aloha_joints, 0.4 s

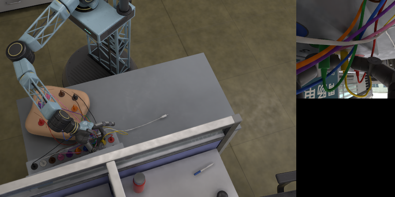R joints 1 103 97 82 -69 63 -135, 550 648 114, -42 59 -69, -86 -51 9, 12, tips 0 -20 158, 30 103 173, 0 16 160, -30 97 175. Torso joints 547. Base. Camera 952 1186 1811, -39 -28 -88, -67 74 6
[0.010, 1.801, 1.688, 1.436, -1.202, 1.100, -2.363, 0.08, 0.000, -0.020, 0.158, 0.030, 0.103, 0.173, 0.000, 0.016, 0.160, -0.030, 0.097, 0.175, 0.547, 0.000, 0.000, 0.000]

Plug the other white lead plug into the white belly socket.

[0.012, 1.795, 1.690, 1.438, -1.198, 1.104, -2.361, 0.11, 0.000, -0.021, 0.158, 0.030, 0.122, 0.159, 0.000, 0.019, 0.160, -0.030, 0.122, 0.159, 0.548, 0.000, 0.000, 0.000]
